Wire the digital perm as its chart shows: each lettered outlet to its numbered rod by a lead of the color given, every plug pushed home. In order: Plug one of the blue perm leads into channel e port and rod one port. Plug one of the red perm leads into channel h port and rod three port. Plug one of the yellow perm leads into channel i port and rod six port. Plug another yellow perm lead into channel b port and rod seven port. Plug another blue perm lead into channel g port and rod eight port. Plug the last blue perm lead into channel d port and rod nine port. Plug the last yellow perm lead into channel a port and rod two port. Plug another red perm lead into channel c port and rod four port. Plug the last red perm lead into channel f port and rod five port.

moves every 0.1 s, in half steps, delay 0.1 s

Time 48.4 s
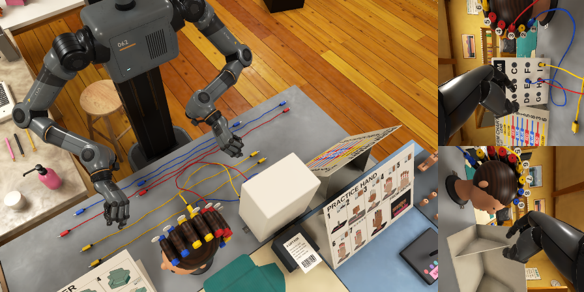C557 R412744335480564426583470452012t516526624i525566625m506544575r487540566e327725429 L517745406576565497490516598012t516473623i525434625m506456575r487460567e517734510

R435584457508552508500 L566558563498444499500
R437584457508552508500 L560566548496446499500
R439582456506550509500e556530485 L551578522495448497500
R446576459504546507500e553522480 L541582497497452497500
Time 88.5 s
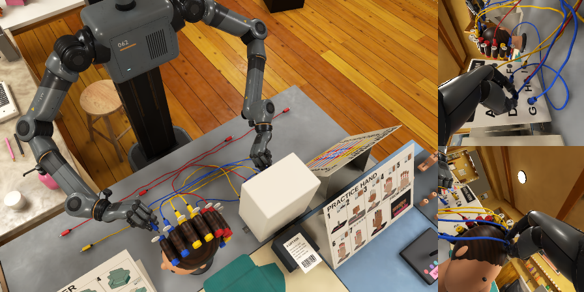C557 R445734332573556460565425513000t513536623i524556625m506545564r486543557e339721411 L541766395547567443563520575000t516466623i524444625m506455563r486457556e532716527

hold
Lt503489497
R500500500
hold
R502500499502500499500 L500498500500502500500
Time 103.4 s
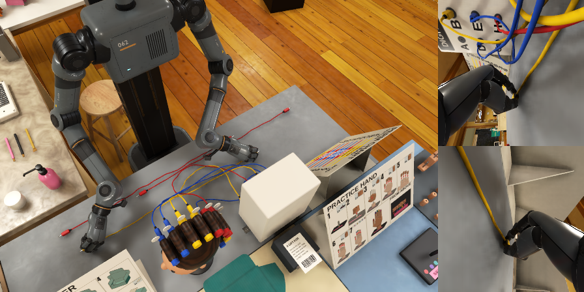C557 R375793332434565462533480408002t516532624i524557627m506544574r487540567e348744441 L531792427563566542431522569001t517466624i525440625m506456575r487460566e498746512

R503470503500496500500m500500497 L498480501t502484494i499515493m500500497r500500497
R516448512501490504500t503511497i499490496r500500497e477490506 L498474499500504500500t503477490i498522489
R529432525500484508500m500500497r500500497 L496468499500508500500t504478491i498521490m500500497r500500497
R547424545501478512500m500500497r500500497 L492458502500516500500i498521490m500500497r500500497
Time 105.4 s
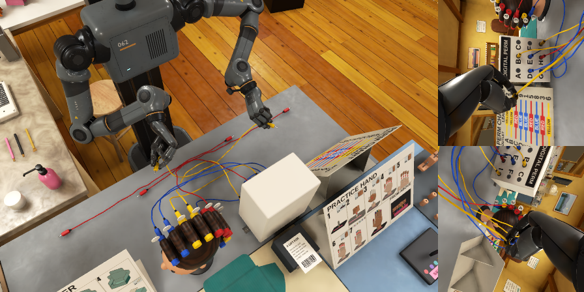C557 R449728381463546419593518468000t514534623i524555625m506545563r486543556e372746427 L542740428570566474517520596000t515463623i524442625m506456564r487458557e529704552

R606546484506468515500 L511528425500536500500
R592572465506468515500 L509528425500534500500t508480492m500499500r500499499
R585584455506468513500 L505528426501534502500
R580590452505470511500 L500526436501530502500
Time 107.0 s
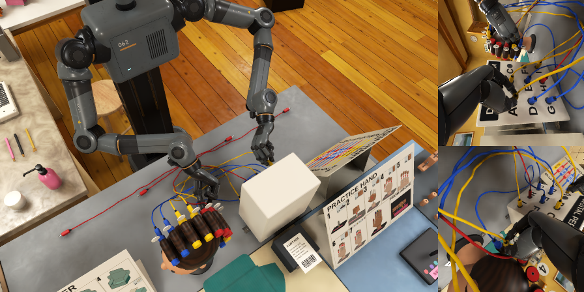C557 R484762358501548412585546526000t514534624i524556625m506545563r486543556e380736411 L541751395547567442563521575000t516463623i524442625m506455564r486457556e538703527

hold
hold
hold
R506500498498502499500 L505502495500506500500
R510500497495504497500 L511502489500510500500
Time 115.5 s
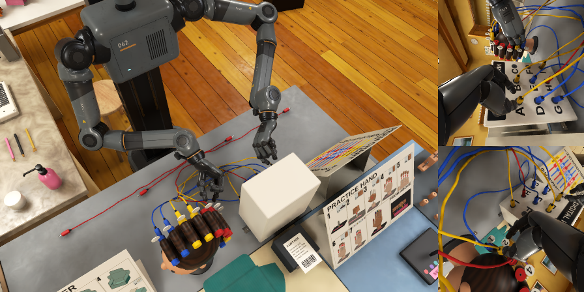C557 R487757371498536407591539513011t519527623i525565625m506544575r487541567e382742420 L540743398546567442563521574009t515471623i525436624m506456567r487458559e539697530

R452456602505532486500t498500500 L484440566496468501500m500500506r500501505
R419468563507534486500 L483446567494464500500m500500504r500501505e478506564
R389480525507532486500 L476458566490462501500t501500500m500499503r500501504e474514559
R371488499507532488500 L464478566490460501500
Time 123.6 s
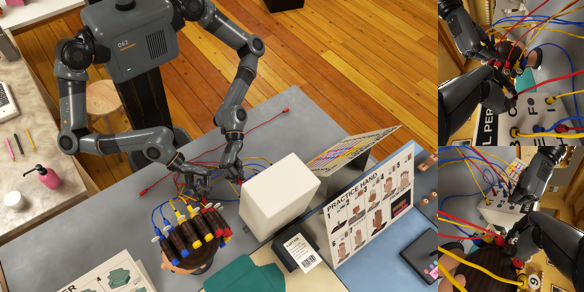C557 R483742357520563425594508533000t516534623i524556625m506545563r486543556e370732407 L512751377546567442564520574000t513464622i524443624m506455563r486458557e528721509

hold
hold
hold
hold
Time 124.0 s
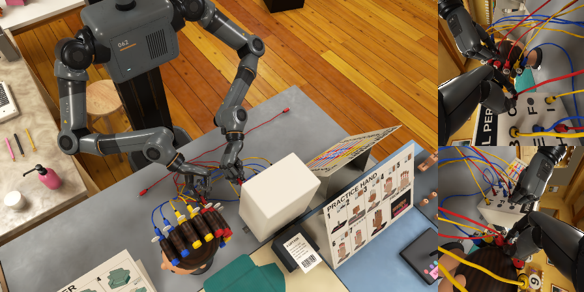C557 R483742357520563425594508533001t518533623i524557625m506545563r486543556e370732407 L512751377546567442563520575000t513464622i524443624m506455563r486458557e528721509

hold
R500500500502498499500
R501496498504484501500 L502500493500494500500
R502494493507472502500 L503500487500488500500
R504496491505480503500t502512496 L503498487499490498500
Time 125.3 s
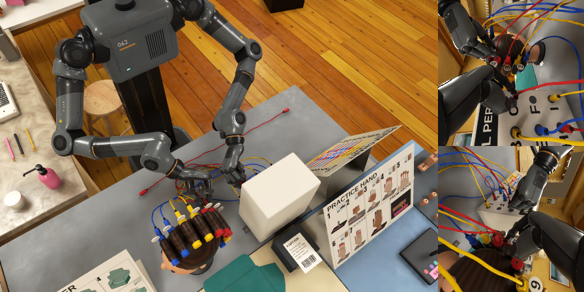C557 R485741354530566431589508546001t518534623i524557625m506545563r486543556e369726401 L514751373550567445559520578000t515464623i524443624m506455563r486458557e526723505

Rt502516495i499484494 L503502497
Rt503519493i499483492
Rt503521492i499481491
Rt503523491i498479490
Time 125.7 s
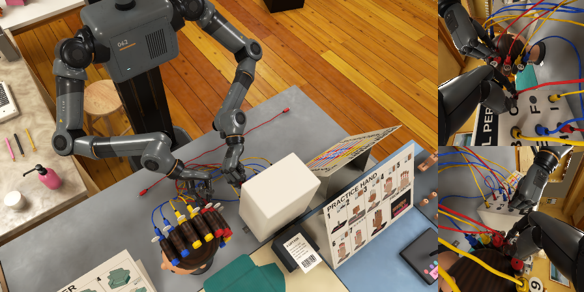C557 R485742354530566431589508546000t517534623i524556624m506545563r486543556e370726401 L514751373550567445559520578000t515464623i524443624m506455563r486458557e526723505

hold
R503502495
R498500501
R497502505 L503502495
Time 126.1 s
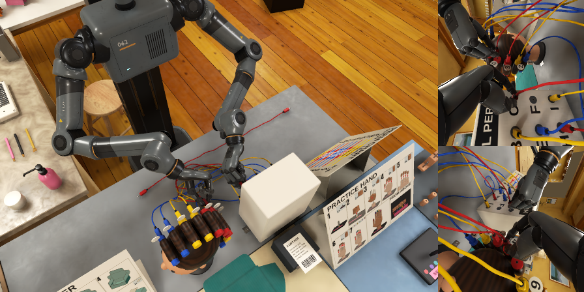C557 R485742354529566431589508546000t516535623i524556625m506545563r486543556e370726401 L514751373550567445559520578000t515464623i524443624m506455563r486458557e526723505

R497504505
R499504502t506515495i499485493
R499502498t506509498i499490496
R503500495
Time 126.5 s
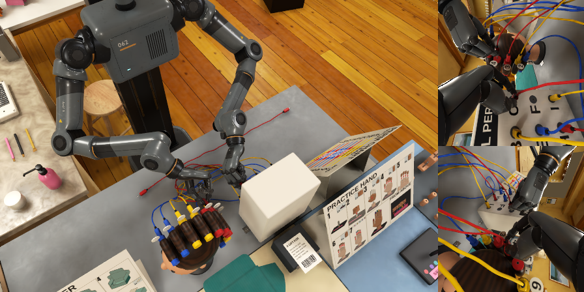C557 R484742354530566431589508546000t515535623i524557625m506545563r486543556e369726401 L515751372550567445559520578000t515464623i524443624m506455563r486458557e526723504

R504500493
R504502493
Lt506479492
hold
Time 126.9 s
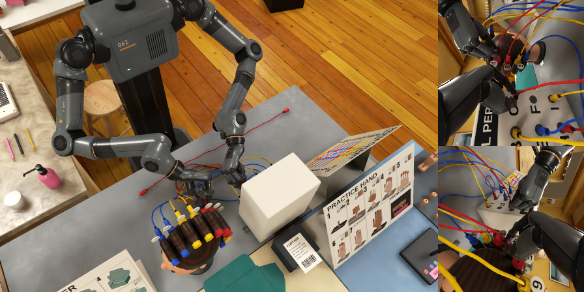C557 R485742353530566431589508546001t518533623i524557625m506545563r486543556e369726401 L515751372550567445559520578000t515464623i524443624m506455563r486458557e526723504

hold
hold
hold
R503500495 L503502497
R504502493 L505502495
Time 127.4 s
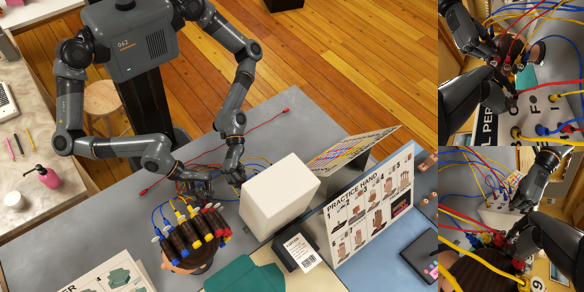C557 R485742353530566431589508546001t518533623i524557625m506545563r486543556e369726401 L515751372550567445559520578000t514464623i524443624m506455563r486458557e526723504

R506502490 L505502495
R506502490t501513496i499488496 L506502492
R507502488t502516495i499486495 L508504492
R509504485t502518494i499484493 L510504489
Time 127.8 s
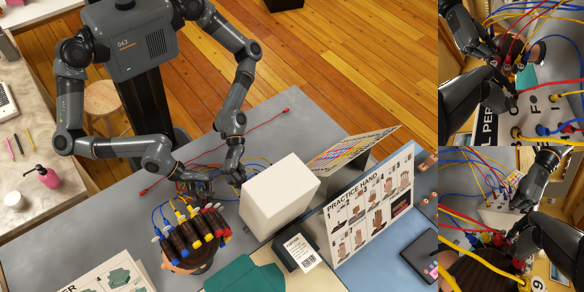C557 R485742352529566431589508546001t517534623i524557625m506545563r486543556e370725400 L515751372550567445559520578000t514464623i524443624m506455563r486458557e526723504

R509504485t503520493i499482492 L511504487
R509506481t503522491i498480490 L514506484
R511506478t503523491i498479490 L516508483
R511508478 L518508481
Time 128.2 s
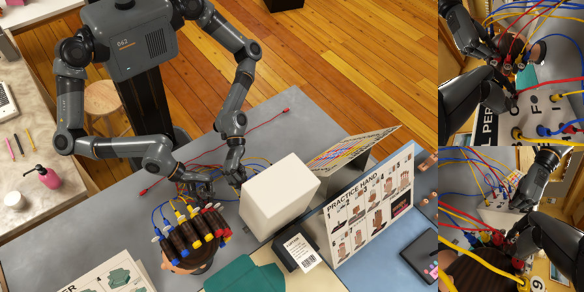C557 R486742352530566431589508546000t517534623i524556625m506545563r486543556e371725400 L515751371550567445559520578000t515464623i524443624m506455563r486458557e526723503

R511508478 L516506483
R511508478 L518506483
L518508481
L518508483t504478492
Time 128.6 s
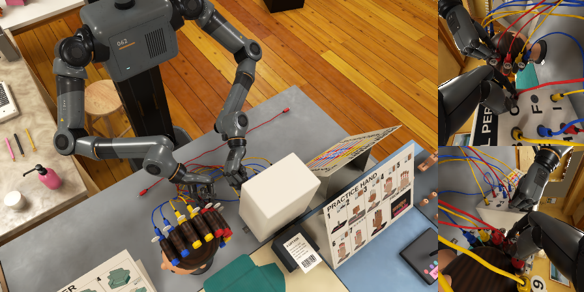C557 R487742351530566431589508546000t516535623i524557625m506545563r486543556e372725400 L516751370550567445559520578000t515465623i524444624m506455563r486458557e526722502

R505508486 L513506488
R502506491 L509506496
R502506493 L509504496
hold
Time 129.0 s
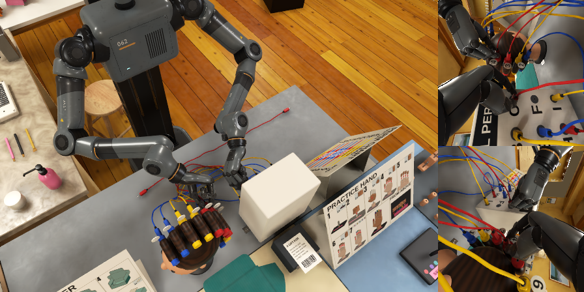C557 R487742351530566431589508546000t516535623i524557625m506545563r486543556e372725400 L516751370550567445559520578000t513465623i524445624m506455563r486458557e526723502

hold
R499502498 L504502499
R499500502t504516495i499483493 L497500503t505483494i499515493
Rt501506499i499494498 Lt502494499i500505498
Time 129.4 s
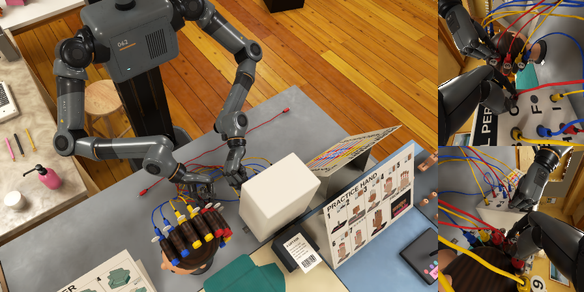C557 R487742351529566431589508546000t515535623i524557625m506545563r486543556e371725400 L516751371550567445559520578000t513465623i524444624m506455563r486458557e526723503

Rt500499500i500501500 Lt500501500i500499500
Rt500499500i500501500 Lt500502500i500499500
R499498504t500498500i500501500 L497496505t501502500i500499500
R492484517t500498500i500501500 L486480518t501502500i500499500
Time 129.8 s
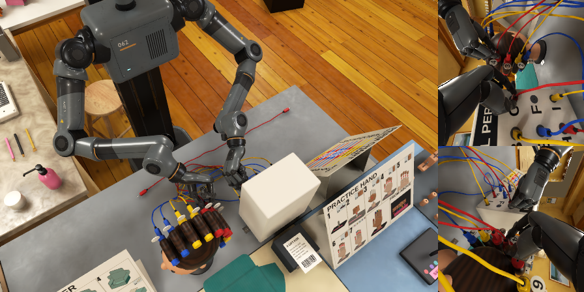C557 R486742351529566431589508546002t515533623i525559625m506545563r486543556e371725400 L515751371550567445559520578002t512467623i524442624m506455563r486458557e526723503

R482468532500502500500i500501499 L475464538t501502500
R465446547499512498500t501495500i501507499m500499503r500499503e479514516 L470452568496490501500t501505500i500494500m500501504r500501503
R450434555499524498500m500498507r500499505 L478454595494480502500t502505500m500502507r500502506
R443432550499536498500t501496500i500505500m500499508r500499505 L505470612490474501500t503504500i501494500m500501508r500502507
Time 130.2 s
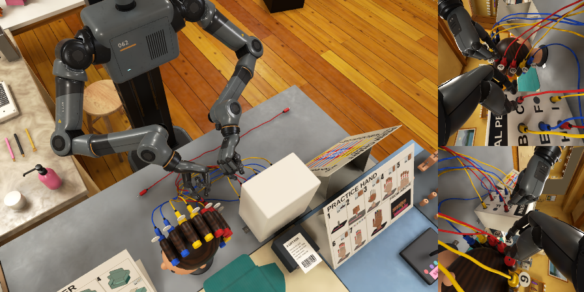C557 R479732360524566429592507538009t516529623i525565624m506544566r487542559e367727403 L510743385553566447553522582008t514472623i525437624m506456567r487459560e526725514

R440438541498544499500m500499507r500499505 L535490617484472502500m500500506r500501506
R441456536498548501500m500500505r500499505 L557506613480472501500m500499505
R439476537501548502500r500499504 L565512611478474502500r500500502
R436500538501550504500m500501502r500499503 L565516611478476502500t500500501e418514629
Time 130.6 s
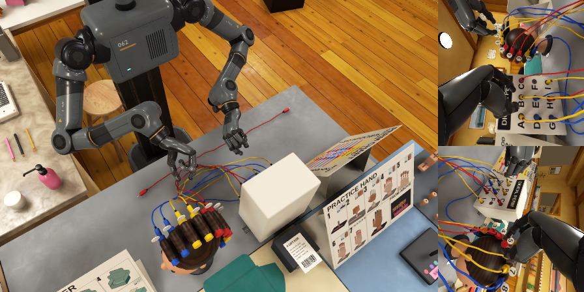C557 R468723367504565424599507510011t516527623i525566624m506543573r487541565e366730406 L519741406561561449538533586011t516473623i525434624m506456573r487460566e520729534

R431520537499550502500 L564518609479474499500r500500501
R431538537499548502500 L562522608485470500500
R429550537498548501500 L564526607490466501500
R428558540497548497500 L563528605497462503500
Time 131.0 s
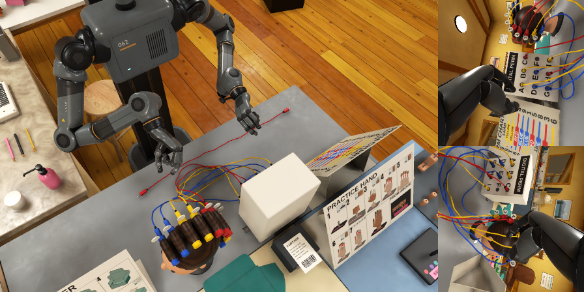C557 R450729376474564428596507472012t516527623i525566624m506544575r487540567e363736414 L535746432571556456517546587012t516473624i525434624m506456574r487460567e494733562

R426566540495548495500 L565534603505458505500
R426570540492546494500 L561534598512454505500
R425574538491544490500 L560536594514450507500e460500513
R427580538491542488500 L559538588516448506500e473506501
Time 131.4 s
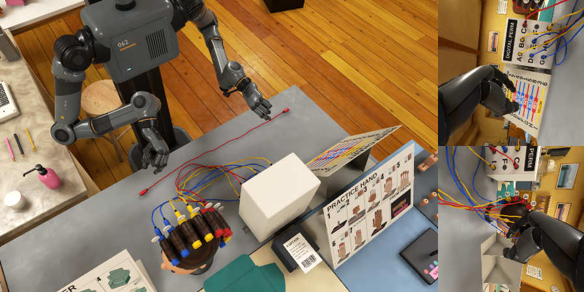C557 R436741384457564436583501445012t516527623i525566624m506544575r487540567e356740423 L547752452577560480491542590012t516473624i525434624m506456574r487460567e482733568

R433582536488542487500 L556542585519450507500
R449586528486542487500 L555542583519450507500
R471588514489540489500 L557544582519450507500
R489584497491538490500e528520526 L558550580517452508500
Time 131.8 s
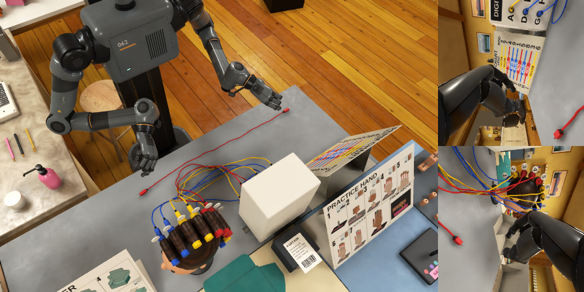C557 R422759391445563446562487422012t516527623i525566624m506544575r487540567e346742437 L558760471575565515457530585012t516473624i525434624m506456574r487460567e477734567

R500572484494534493500e540524527 L557552574512456505500
R499554482497526495500e536522536 L546546558507464502500
R492536486499518496500e520514530 L536538540502474501500
R491520490499510498500 L523526525502484499500
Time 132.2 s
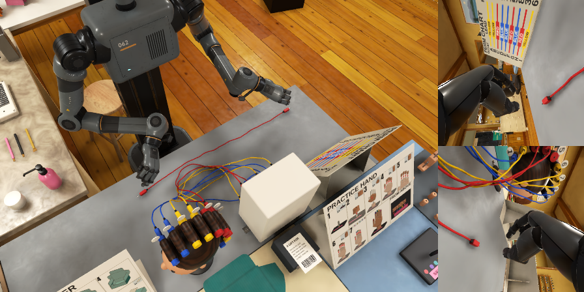C557 R421772388437564456542481411012t516527623i525566624m506544575r487540567e353747444 L569770486564566540433522571012t516473624i525434624m506456574r487460567e476739562

R492512494501506498500 L512516513
L505508505500496500500
R498504499 L504504501
hold
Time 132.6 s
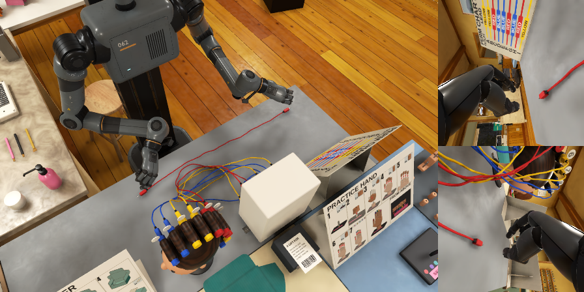C557 R420775387436565459538481410012t516527623i525566624m506544575r487540567e354748446 L571773489562566544429522567012t516473624i525434624m506456574r487460567e476740559

hold
L500500500
hold
R500504500 L500504500
R498526501498494501500 L502526499
R498550501498486501500 L501552498500502500500e505502495
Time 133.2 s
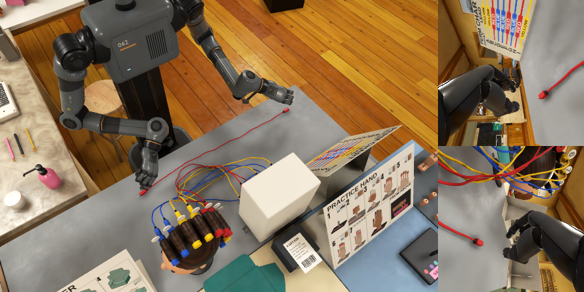C557 R420776387437565459539480410012t516527623i525566624m506544575r487540567e354748446 L572774488562566544429522567012t516473624i525434624m506456574r487460567e476740559

R496568501500482500500 L503570495
R496572501500482500500 L503574495
R499560502500488500500 L501562498
R500540500 L500542500
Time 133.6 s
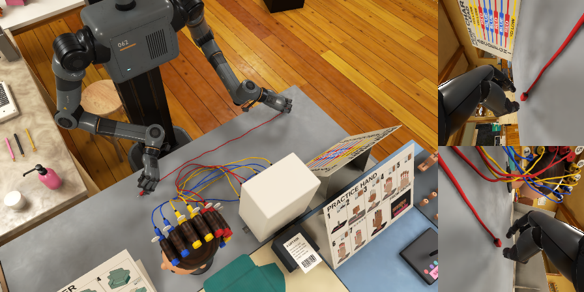C557 R419791387442565451550480416012t516527623i525566624m506544575r487540567e349746446 L573790487562565543430522568012t516473624i525434624m506456574r487460567e477742556

R500520500 L500522500
R500506500
Lt501500500
Rt501499501
R500500500500498500500t501501501i500499501 Lt502496500i500501501
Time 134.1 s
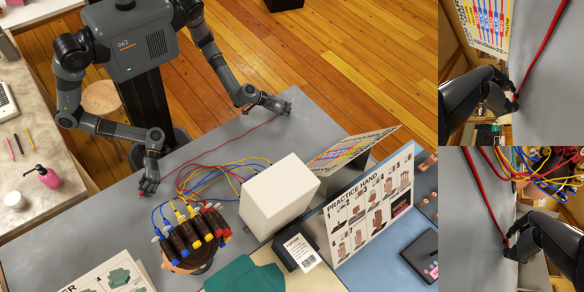C557 R420794387442565450550480416011t516527623i525566624m506544575r487540567e350746446 L573793487562565543430522568011t516473624i525434624m506456574r487460567e477743555

R499502498t501504500i500497500 Lt501494500i499503501
R499502498500498500500t501505500i500496500 L502500501500498500500i499504500
Rt501506500i500495500 L502500501500500500500t501494500i500506500
R499502498500502500500i500496500 L502500499t500495500i499506500
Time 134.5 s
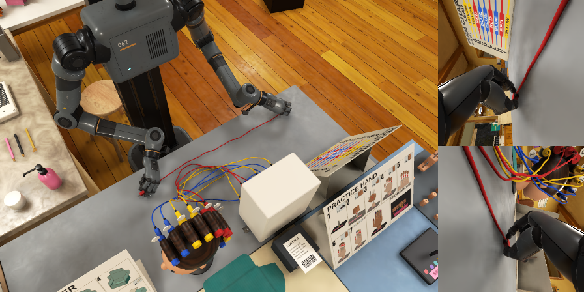C557 R420794387443565450551480416005t516531624i525562625m506544575r487540567e349746446 L573793488562566543430522567003t517467624i525438625m506456574r487460567e477743555

Rt501505500i500495500 Lt500495500i499506500
R500498500t500505500i499494500 L500498500t501496499i500505499
R500488500500498500500t500503500i499496500 L500486500502502499500t502488496i499513495m500500498r500500498
R501476502499496498500t501508498i499492497m500500499r500500499 L497470497t503479491i498520490m500500497r500500497
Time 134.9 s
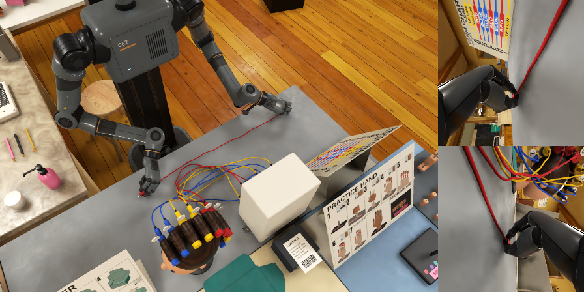C557 R420793387442565450550480416001t516534624i525559626m506544575r487540567e349746446 L573792488562566543430522568000t516465624i525441626m506456574r487460567e477743555

R502462506499492496500t502514495i499487494m500500497r500500497e481490493 L486452487506508498500t503477490i498522489
R505448511499488496500t502511496i499490496e473486491 L472440472508518500500t505476490i498523489m500500497r500500497
R504428522498482494500t503512496i499488496m500500497r500500497e459478494 L455436446511528501500m500500497r500500497
R503412528496476491500m500500497r500500497e449470495 L442440422513534501500t508478492m500500497
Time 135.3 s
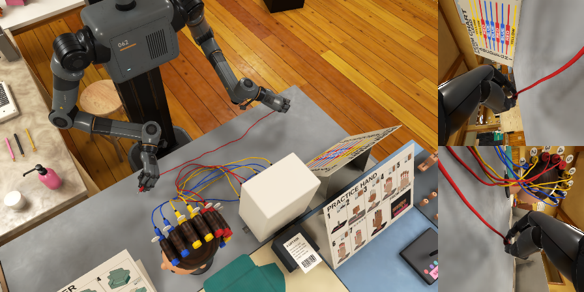C557 R421784389448566446556478420000t515536623i525558625m506544572r487540564e345744445 L569781483566563540437519575000t513462622i524442625m506456571r487460563e477741558

R511404520489476490500t504513496i499487495m500500497r500500497e458472488 L435442410512538505500m500500497r500500497e528494503
R524402504483478492500t504515495i499484494m500500497r500500497e478482479 L432442408511542510500e537492500
R537402490479482491500t504517494i498482493m500500497r500500497e497490472 L434444408509546512500t509478491m500500497r500499497e545492496
R540406481477484492500t504520493i498480492m500500497e508496467 L437446409507546513500e553492490
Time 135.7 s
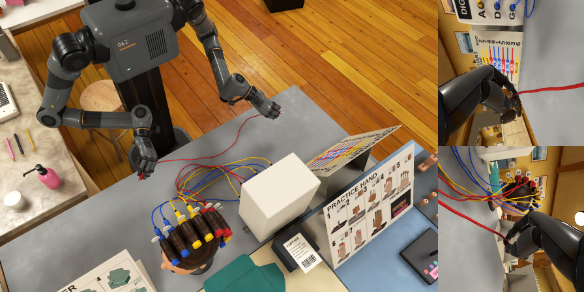C557 R424763391463564432567468433000t515536623i524558625m506544568r487541560e337739442 L555769464573563524461510592000t513462623i524442625m506456567r487460560e482739559

R544408478477484492500t504513496i499487495m500500497r500501497e513498463 L437448409506546513500m500500497r500499498e562494477
R545408476479482491500m500500497e514494459 L434448406507546513500e567496464
R545410474485478491500t505511497i499489496e512488458 L431452404509544510500
R546412471490474492500m500501498r500501499e509484454 L431456404510540508500t509478491m500499499r500499499
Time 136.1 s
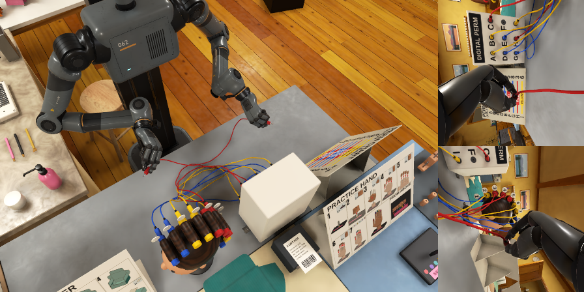C557 R436741385479554418573453450000t515536623i524558625m506544564r487541557e340737432 L539757441572569501498501600000t514462623i524442625m506456564r487459557e498738551

R550414468496468493500t505512497e505476449 L431460403511538503500
R553420467502462493500t505513496i499487495r500501500e500470446 L430464401512534499500
R557436464507460494500t505516495i499485494e498464447 L430470399511528493500
R558456462509458496500t505518494i499482493e494458448 L427474397511526489500
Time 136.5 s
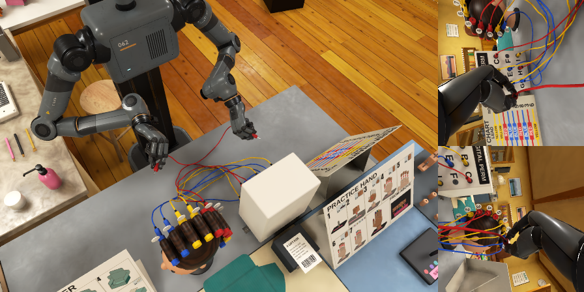C557 R448725378502555416581450469000t516536624i524558625m506545563r486543557e341731421 L523749419572568489523492597000t514463623i524442625m506455563r486458556e508740531

R562480461512456497500t505520492i499480491 L425476396512522484500
R563500458514456496500t505522492i498478490 L425480396511520480500
R565516456515456496500t506524490i498476488 L425484396513520478500
R565526456515456496500 L432494398513520478500
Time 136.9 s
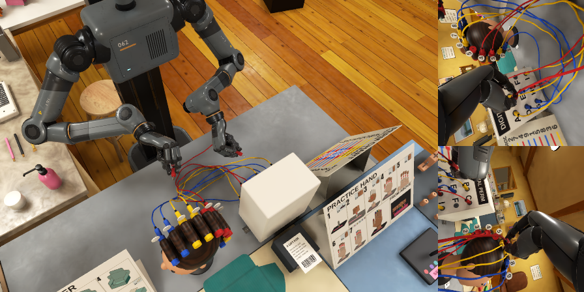C557 R461723371525561425586450489000t515537623i524558625m506545563r486543557e341725413 L509744399578560484534480592000t514463623i524442625m506455563r486458556e509740510

R569532455514456496500 L452528405513524480500
R568534451511458495500 L475566415516528481500t509478491i498524489
R551532449509464494500 L506590438514528484500
R528528449507470494500 L531592461511526489500
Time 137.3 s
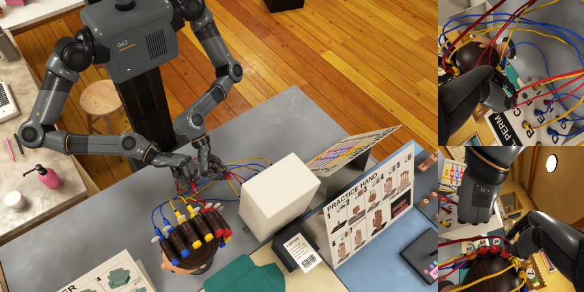C557 R476730362548565441585448510000t514537623i524557625m506545563r486543557e345718404 L500752379584549476545463581000t515463623i524442625m506455563r486458556e507735490

R503522458503478495500 L544572486509522496500
R489516468501484496500 L546546500508518498500
R487510481501492496500 L537524507504512501500
R493504489501496498500t508517494i499482492 L522510506502506501500
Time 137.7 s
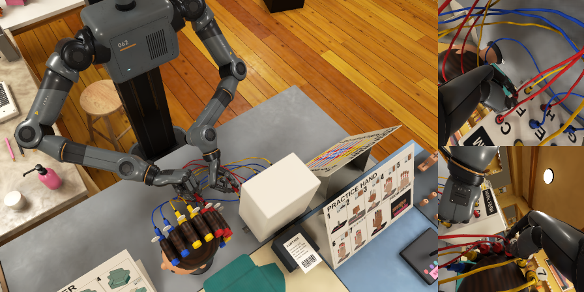C557 R477734354558565450580445522000t514537623i524557625m506545563r486543557e347713399 L509765376582547468554455571000t516463623i525442625m506455563r486458556e510733490

R497504495t508511497i499488496r500500499 L512504505t504477491
R497502497t504511497 L507502502500502500500
L502502501500502500500
R499500498 L500500500
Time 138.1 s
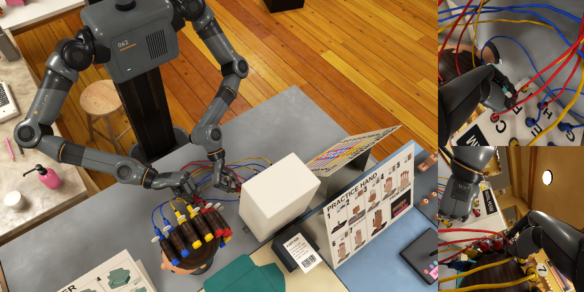C557 R476734353559564451580444522000t516536624i524558626m506545563r486543556e346712399 L511766376581547466556455570000t513462623i524442625m506455563r486458556e512732492

hold
hold
hold
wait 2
R503500495500498500500 L505500495497494497500
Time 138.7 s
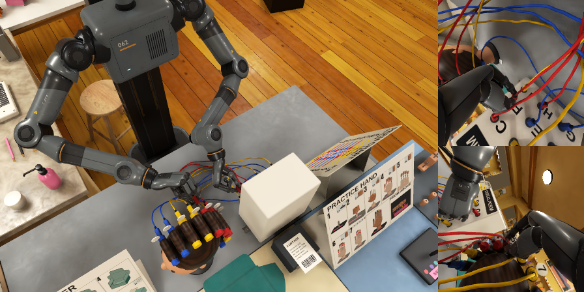C557 R476734353559565451580444522000t515536624i524558626m506545563r486543556e346712399 L511766376581547466556455570000t512462623i524442625m506455563r486458556e512732492

R508500490498496501500 L508500490493490496500
R507500488 L507502488495492497500
R504500491 L506502490
R504500493 L504500493
